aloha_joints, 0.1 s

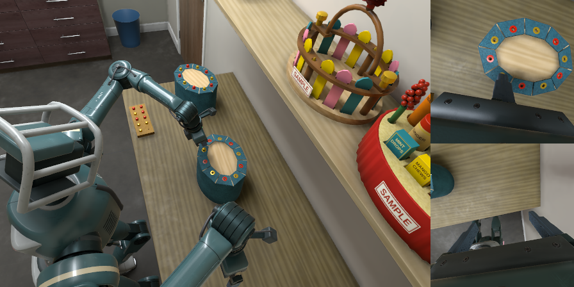R joints -14 140 38 91 -41 100 -151, 385 -288 413, 0 0 -100, 0 -100 0, 110. L joints 114 46 -105 107 -90 78 -120, 505 196 209, 33 0 -94, 0 -100 0, 0. Torso joints 344. Base. Camera 263 -437 1080, 26 56 -79, 94 -33 7
[1.989, 0.811, -1.824, 1.863, -1.578, 1.368, -2.094, 0.00, -0.241, 2.438, 0.659, 1.597, -0.711, 1.748, -2.628, 1.00, 0.344, 0.000, 0.000, 0.000]

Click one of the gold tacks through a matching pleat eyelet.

[1.981, 0.807, -1.827, 1.859, -1.585, 1.361, -2.093, 0.00, -0.241, 2.438, 0.659, 1.597, -0.711, 1.748, -2.628, 1.00, 0.344, 0.000, 0.000, 0.000]
